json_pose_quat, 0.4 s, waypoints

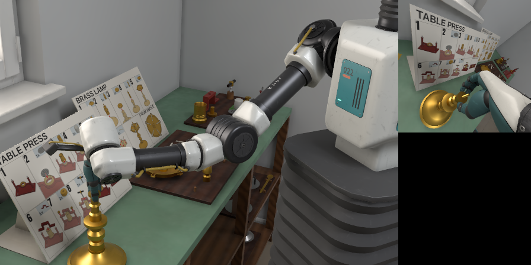R 572 -266 211, 0 0 -100, -23 -97 0, 23, tips 15 28 124, 24 67 125, 5 65 125, -10 43 56, -22 42 51. Base. Camera 817 721 834, -42 -81 -41, -89 44 5
{"arm": {"position": [0.572, -0.266, 0.211], "rotation": [0.001, 0.993, -0.118, -0.001], "gripper": 0.023, "thumb": [0.015, 0.028, 0.124], "index": [0.024, 0.067, 0.125], "middle": [0.005, 0.065, 0.125], "ring": [-0.010, 0.043, 0.056], "little": [-0.022, 0.042, 0.051]}, "base": [0.000, 0.000, 0.000]}

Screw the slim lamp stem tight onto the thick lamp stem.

{"arm": {"position": [0.572, -0.266, 0.210], "rotation": [-0.002, 0.991, 0.135, 0.000], "gripper": 0.032, "thumb": [0.015, 0.024, 0.124], "index": [0.024, 0.070, 0.125], "middle": [0.005, 0.070, 0.125], "little": [-0.022, 0.042, 0.050]}}
